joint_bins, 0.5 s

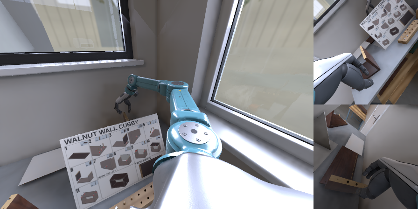R joints 98 85 -89 68 112 -65 -44, 462 -604 979, -7 -3 -100, 93 36 -7, 42, tips 15 18 124, 21 75 126, 4 75 125. L joints 60 39 -38 121 71 -88 5, 449 123 995, -1 0 -100, -54 84 1, 7, tips 15 -31 124, 16 -63 126, 7 -44 75. Torso joints 280. Base. Head -75 29. Camera 102 -88 1361, 22 -85 -49, -97 -26 0

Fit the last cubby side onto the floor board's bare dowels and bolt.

142 117 97 97 177 108 44 112 128 128 128 128 128 128 128 128 128 128 128 128 128 128 128 128 18 128 128 128 128 128 128 128 128 128 129 128 128 128 128 128
